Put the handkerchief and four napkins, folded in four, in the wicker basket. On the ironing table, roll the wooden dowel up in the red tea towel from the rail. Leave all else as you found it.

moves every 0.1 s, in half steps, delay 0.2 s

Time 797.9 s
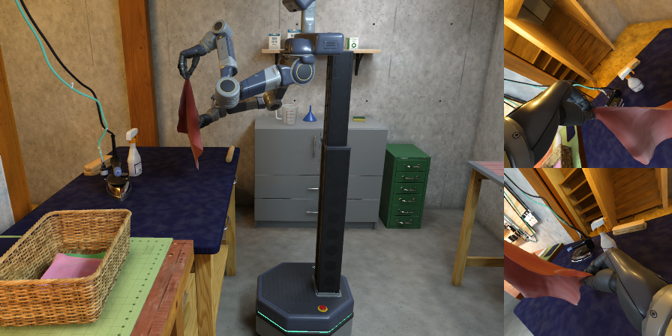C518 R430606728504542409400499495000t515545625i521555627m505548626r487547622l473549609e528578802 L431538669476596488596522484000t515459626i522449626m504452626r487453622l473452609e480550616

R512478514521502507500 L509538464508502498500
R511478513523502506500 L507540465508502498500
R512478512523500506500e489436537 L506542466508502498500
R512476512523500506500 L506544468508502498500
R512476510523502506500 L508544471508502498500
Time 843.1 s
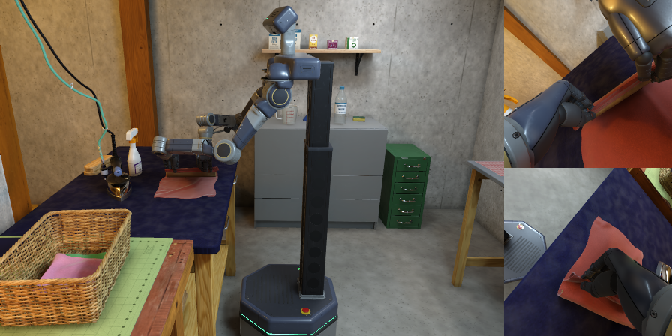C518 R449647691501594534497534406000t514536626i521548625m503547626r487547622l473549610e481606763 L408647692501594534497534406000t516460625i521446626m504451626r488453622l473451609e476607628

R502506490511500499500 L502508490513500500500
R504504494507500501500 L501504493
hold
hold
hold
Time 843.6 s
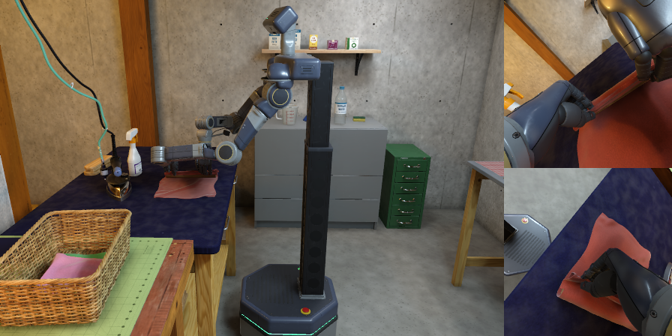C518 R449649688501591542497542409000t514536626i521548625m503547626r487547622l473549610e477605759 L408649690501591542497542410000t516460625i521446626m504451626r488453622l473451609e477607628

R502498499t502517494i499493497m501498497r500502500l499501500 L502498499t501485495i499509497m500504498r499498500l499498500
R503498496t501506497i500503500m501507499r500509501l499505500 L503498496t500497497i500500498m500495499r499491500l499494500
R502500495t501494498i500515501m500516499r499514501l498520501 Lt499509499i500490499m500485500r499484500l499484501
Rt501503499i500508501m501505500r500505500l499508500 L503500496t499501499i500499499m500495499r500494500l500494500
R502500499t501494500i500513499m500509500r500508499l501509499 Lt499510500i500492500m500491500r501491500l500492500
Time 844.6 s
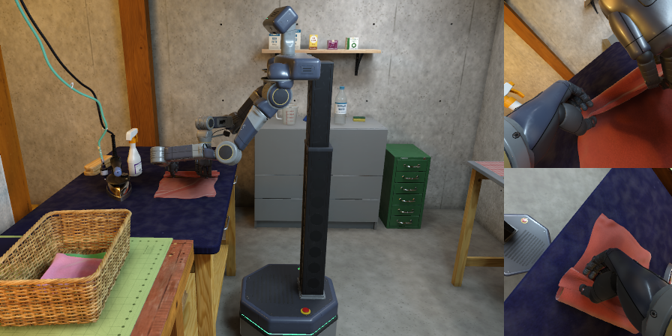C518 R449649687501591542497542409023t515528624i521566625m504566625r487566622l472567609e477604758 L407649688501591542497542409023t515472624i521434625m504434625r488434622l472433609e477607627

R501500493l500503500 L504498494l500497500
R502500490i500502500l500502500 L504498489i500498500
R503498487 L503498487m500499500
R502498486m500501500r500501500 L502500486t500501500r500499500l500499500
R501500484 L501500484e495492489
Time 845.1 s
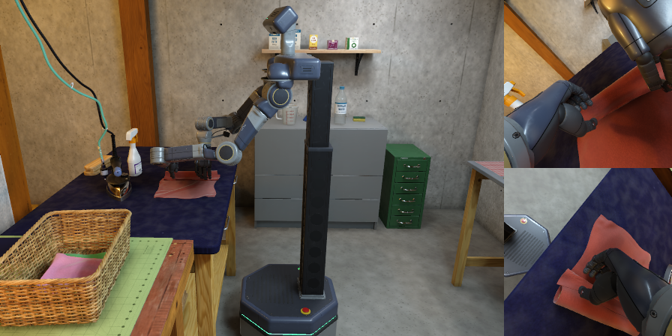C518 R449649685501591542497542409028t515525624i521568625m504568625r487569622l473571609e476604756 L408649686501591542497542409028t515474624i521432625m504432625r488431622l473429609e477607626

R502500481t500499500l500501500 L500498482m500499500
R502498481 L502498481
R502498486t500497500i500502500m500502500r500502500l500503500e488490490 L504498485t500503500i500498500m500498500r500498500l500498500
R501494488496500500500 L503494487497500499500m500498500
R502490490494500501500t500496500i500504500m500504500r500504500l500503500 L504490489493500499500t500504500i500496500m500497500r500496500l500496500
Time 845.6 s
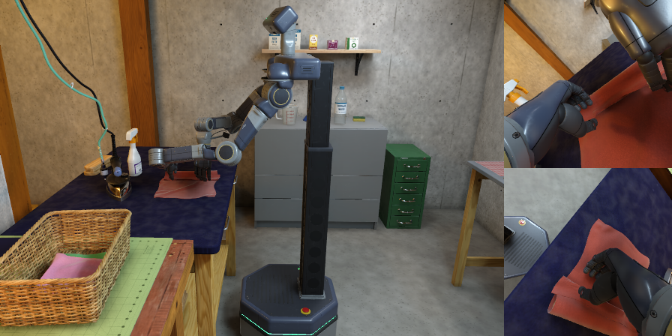C518 R449649680501591542497542409030t515525624i521569625m504569625r487570622l473572609e474602752 L407649681501591542497542409029t515475624i521431625m504431625r488430622l473428609e477607624

R502484490492500502500l500502500 L505482491491500500500
R500476491491500500500t500496500i500504500m500504500r500504500l500503500 L505476491492500502500t500504500i500496500m500496500r500496500l500496500
R500470491491500500500r500502500 L505470491492500502500
R501466493491500500500t500496500i500503500m500503500r500503500l500504500 L505464491491500500500t500504500i500496500m500496500r500497500l500497500
R501462493494500501500 L503460492493500499500
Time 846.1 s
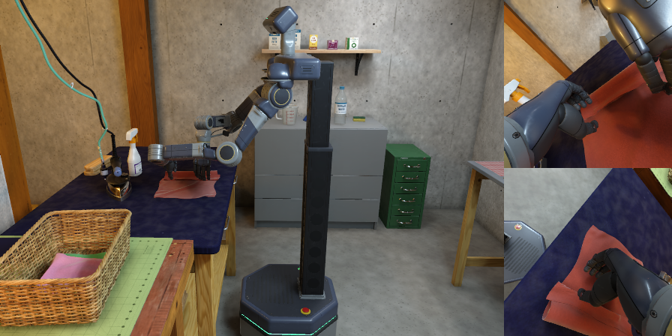C518 R448645676501593536497536407040t515520624i521574625m504574625r487575622l473576610e473602753 L408645678501593536497536407039t514480624i521426625m504426625r488425622l473423609e478606621

R499462494494500501500 L504462494494500501500l500498500
R501476497 L503476496
hold
L503498501499500498500
hold
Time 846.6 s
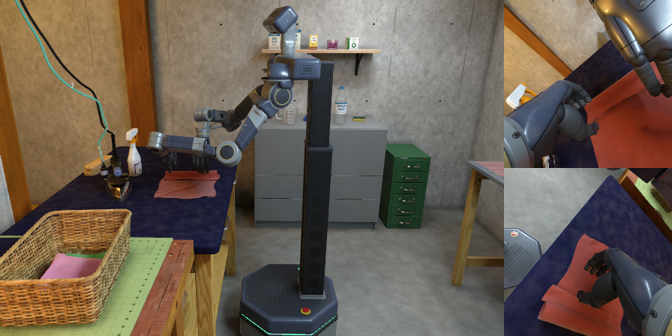C518 R448637675501595531497531405045t514517624i521576625m504577625r487577622l473579610e472600753 L408637676500595531497531405045t514483624i521423625m504423625r488423622l473421609e477605619

hold
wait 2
L502500504
hold
L502498504
hold
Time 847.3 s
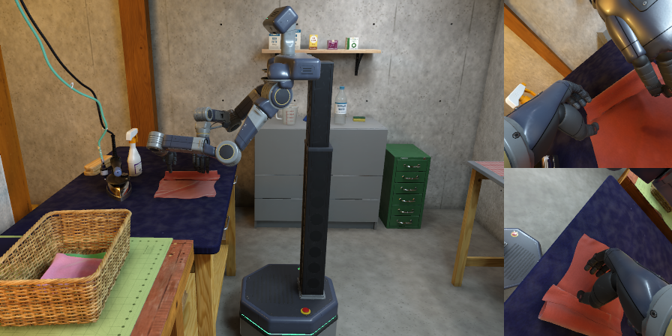C518 R448637675501595531497531405045t514517624i521576625m504577625r487577622l473579610e472600753 L408637676501595531498531405045t514483624i521423625m504423625r488423622l473421609e477605620

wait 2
Rt505502501i500504500m500501500
Rt528515499i501519499m500513502r500505501l500501500
Rt549538487i503542491m500539500r499524500l497507499
Rt549557469i504555479m500561488r497544493l493520494
Rt523566456i504546474m501559477r496555480l489536482
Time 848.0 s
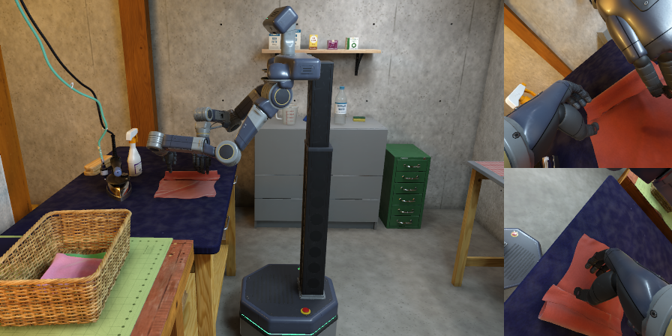C518 R448637675501595531497531405048t531524625i522588625m504584627r487580622l473580610e472600753 L408637676501595531498531405045t514483624i521423625m504423625r488423622l473421609e477605620

Rt495554460m501538477r496542477l491533480
Ri501510490l495519486
Rt492512490i501504496m500506494r499509492l498507493
Rt495504498r500504497l499505495
R502502513494500501500t496503500r500502498 L503498487
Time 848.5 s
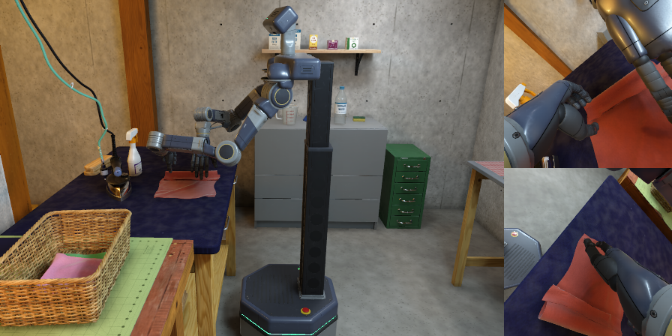C518 R448637675501595531497531405031t560602574i527643598m505652603r482643600l461619590e472600753 L408637676501595531498531405045t514483624i521423625m504423625r488423622l473421609e477605620

R502506530485500501500t495502501 L502494463
R501508542478500500500l500501498 L503492447
R500510545476500501500 L504492445
R499510543478500500500 L503492447
R498510541478498500500t501500500 L502492450e499488476
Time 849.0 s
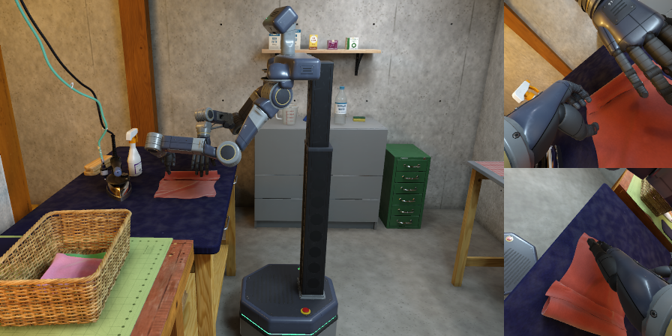C518 R448639682500599516497516401030t555604575i527643597m505653602r482644598l461622586e482608763 L408636666501595531498531405045t514483624i521423625m504423625r488423622l473420609e478605616

R495512540476500501500l499502498 L502494450
R493514541478500500500e554522524 L503496452
R493514539479500502500t501500500e550518520 L506496457
R493514539477500503500t499500500l500501498 L505496460
R490514538478500500500 L504498462
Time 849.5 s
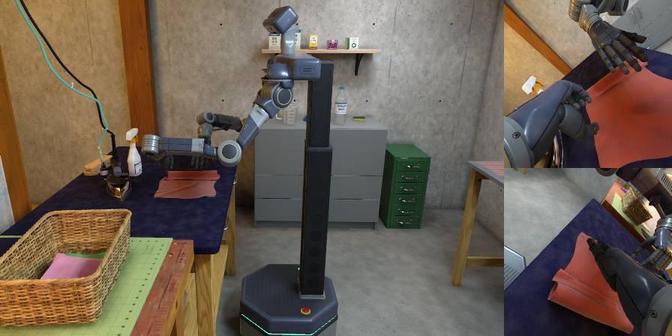C518 R446642691500600496497496400030t556604575i527643597m505653602r482644598l460623585e495614769 L408635653501595531498531405045t514483624i521423625m504423625r488423622l473420609e479603611

R485516538479500499500t500500499l500499500 L505498464
R479518539480500501500t501500500 L506498466t501497500i500501500m500501500r500501500l500501500
R474520542480500501500t498501500 L505500469498498501500t501492500i499504500m500502500
R469520542480500501500t498501500 L505500473t501498500i500501500m500501500r500502500l500502500
R467520541480500501500t499500500 L507500474497498499500t500494500i500503500m500502500
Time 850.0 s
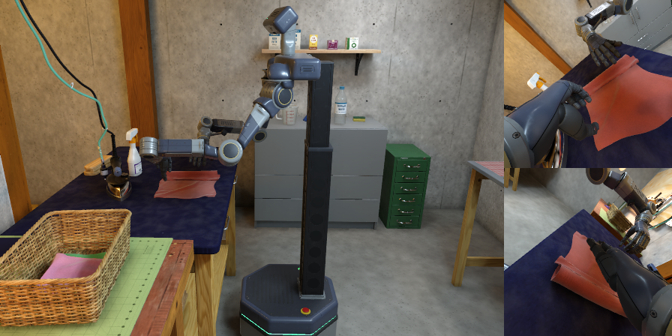C518 R440648702499596473497473404030t557604574i527643597m505653602r482644598l460622585e507619771 L409635642501595531498531405042t515481624i521424625m504424625r488424622l473421609e480601607

R465522537480500501500 L506502472497496499500t499500500i500501500m500501500r500502500l500502500
R468522534480500501500 L507502474498496501500t500494499i500504499m500502499
R474520528480500501500 L508504476498496501500t501500500i500501500m500501500r500502500l500502500
R480520523480500501500 L508504476t501495500i500503500m500502500
R486518516485500501500 L509504478497498499500t500502501i500499501m500500501r500502500l500502500
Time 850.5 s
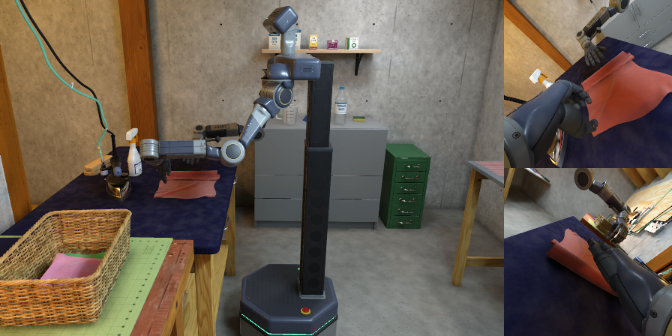C518 R431653711499589454498454411030t556604574i527643597m505653602r482644598l460622585e503617772 L410636634500596529501529404033t515475624i521428625m504426625r488426622l473423609e482601605

R492516511 L508506480496496500500t500496500i500502500m500501500
R495516507 L509508482t499501500i500501500r500502500l500503500
R496516506 L510508484498498501500t499502500m500503500
R498516505 L511508486498496501500t500501500m500501500r500502500l500503500
R499514503 L510508488497496499500t500495499i500503499m500501499
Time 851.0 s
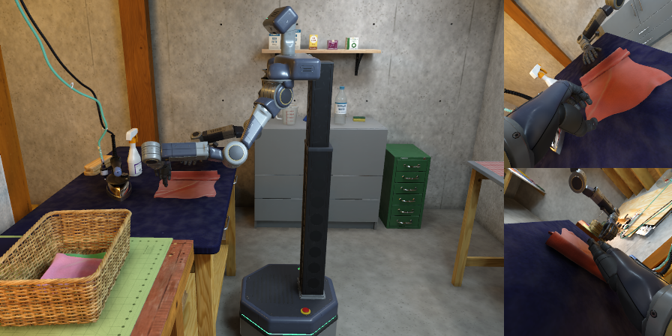C518 R428658714499586448498448414030t556604574i527643597m505653602r482644598l460622585e500616771 L412638628499596527504527404031t515475624i521429625m504428625r488429622l473427609e484602603

R501510502 L508506494t500499500i500501500m500501500
L505502497t500495499i500503500m500502500
Lt501491498i500505500m500504500
Lt500503500i500500501m500501500
Lt500506501i500498500
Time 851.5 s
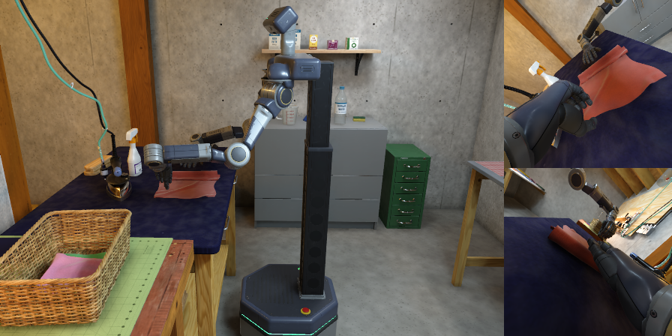C518 R427661714498586448498448414030t556604574i527643597m505653602r482644598l460622585e499615771 L413640626499597526506526404026t515472624i521432625m504430625r488430622l473428609e485603603

R503502501
R502506499
R500510500
R501510502
R503510501
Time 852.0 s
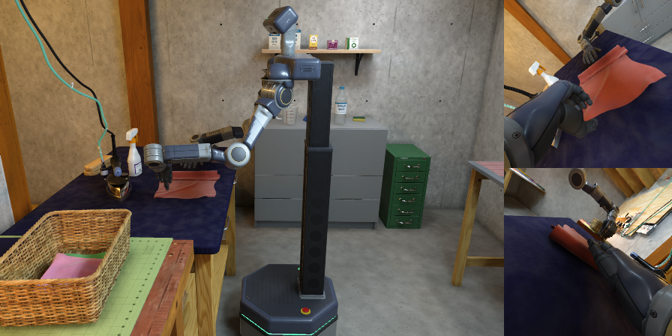C518 R427662714499586449498448414030t556604574i527643597m505653602r482644598l460622585e498615771 L413639626499597526506526404030t515475624i521431625m504431625r488430622l473428609e485603603

R503510501
R503508501
hold
R503500501
hold
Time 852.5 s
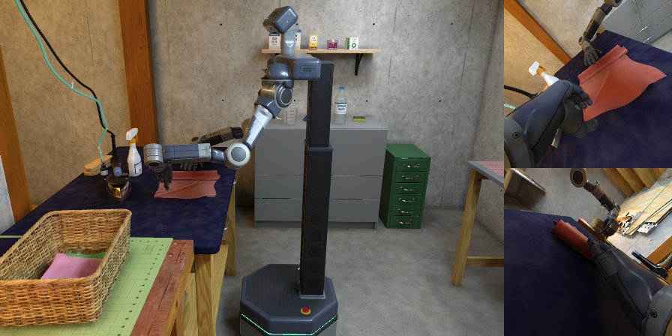C518 R427665714499586449498448414030t556604574i527643597m505653602r482644598l460622585e498615770 L413639626499597526505526404030t515475624i521431625m504431625r488430622l473428609e485603603

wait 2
R503502501
R502504499
R502506499
R502506499
R501504493
R501504488
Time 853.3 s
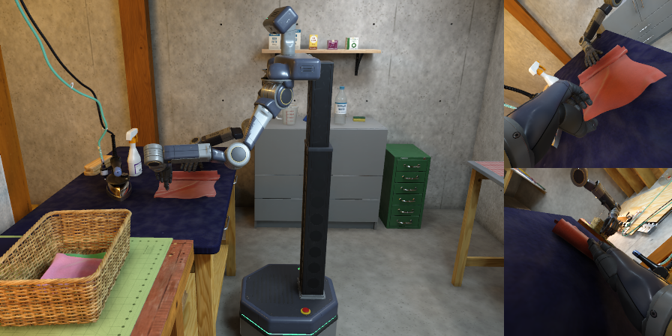C518 R427666714499586449498449414030t556604574i527643597m505653602r482644598l460622585e498615770 L413639626499597526506526404030t515475624i521431625m504431625r488430622l473428609e485603603

R502504486
R503504483i499499500
R503506483
R501506484i499499501
R501506484l500499503
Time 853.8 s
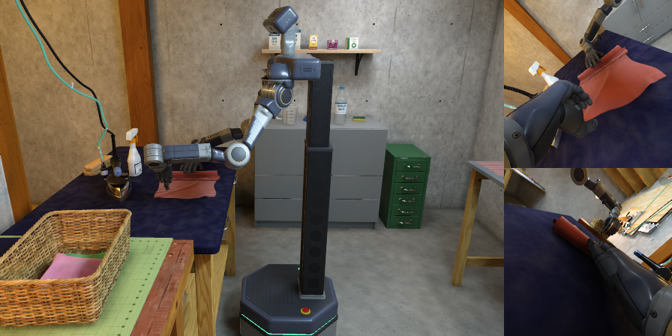C518 R427667710498585448498448415030t556604574i527644596m505653602r482645597l460624583e497616768 L413639626499597526505526404030t515475624i521431625m504431625r488430622l473428609e485603603

R502506486l500498504
R504504485
R503504483l500497504
R503504483i500499502
R503506483t499500500
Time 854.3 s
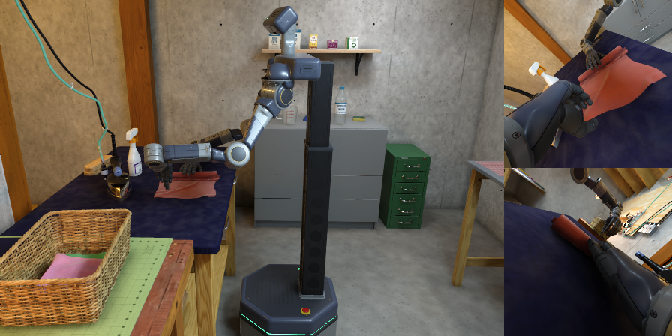C518 R427668706498585448498448415030t556604574i526644596m505653602r482645597l460625582e497616767 L413639626499597526505526404030t515475624i521431625m504431625r488430622l473428609e485603603

R503506483i501499501
R504506485t499500501i501499500l500497503
Rt500500502
Rt498500502i500500499l500496504
Rt499499502l499497503
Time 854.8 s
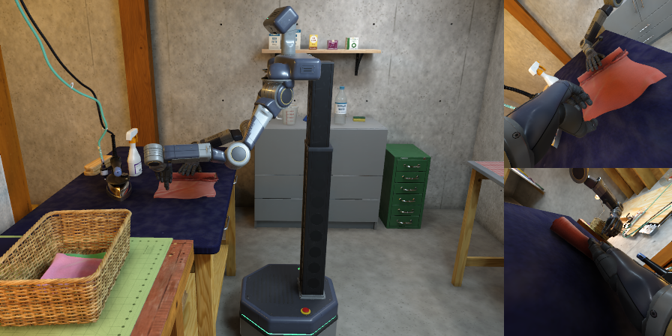C518 R427667702498585447498447415029t556604573i527643597m505653602r482645597l460625583e496616765 L413639626499597526505526404030t515475624i521431625m504431625r488430622l473428609e485603603

Rt500499501
Rl499498502
Rt499500501l499498501
Rt502499501l499499500
Rt501499501l499499499
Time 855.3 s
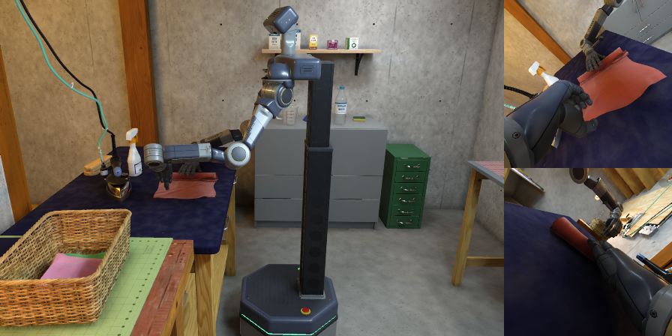C518 R427667702497585447498447415029t555604574i527643597m505653602r482645597l460624584e496616765 L413639626499597526505526404030t515475624i521431625m504431625r488430622l473428609e485603603

Rl499500498
Rl499501497
Rl499501496
R503508496t500500501l499502496
R502506490l499502495
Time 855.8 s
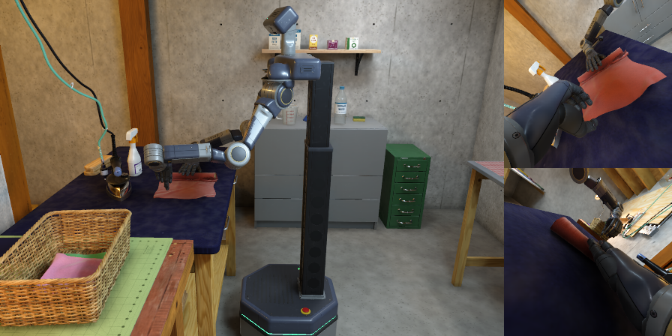C518 R427667702497585447498447415030t556604574i527643597m505653602r482645597l459625583e496616765 L413639626499597526506526404030t515475624i521431625m504431625r488430622l473428609e485603603

R502506486l499502495
R503504483t501499501l499502496
R505504482l499501496
R505504482l499501496 L503500501
R503504483i500500501l500501496
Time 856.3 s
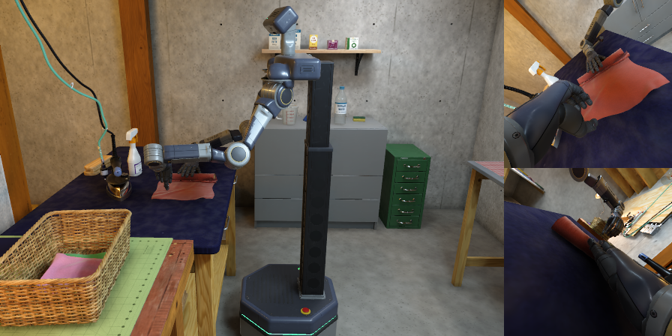C518 R427668699498585448498448415029t556604574i527643596m505653602r482645597l459627579e495616764 L413639626499597526505526404030t515475624i521431625m504431625r488430622l473428609e485603603

R502504481l500501496
R503504483l500501496
R503506483l500501496
R503506483l500501496
R503504483t500499501i499498503l500501496
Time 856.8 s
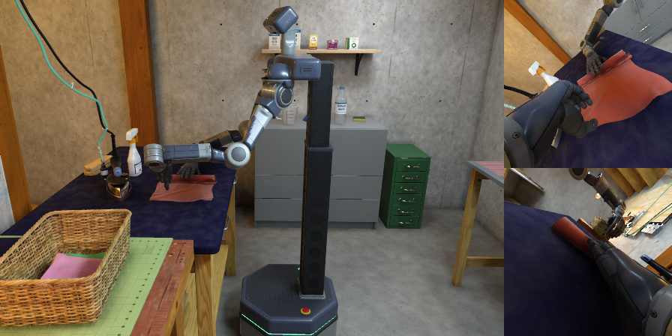C518 R427668694498585448498448415030t556604574i527645595m505653602r482645597l459628579e494616762 L413640626499597526506526404030t515475624i521431625m504431625r488430622l473428609e485603603

R504504480l500501496
R504504480i499497504r500500501l499501496
R503506483l499501496
R503506483t500500501l499501496
R503506483i500496504l500501496
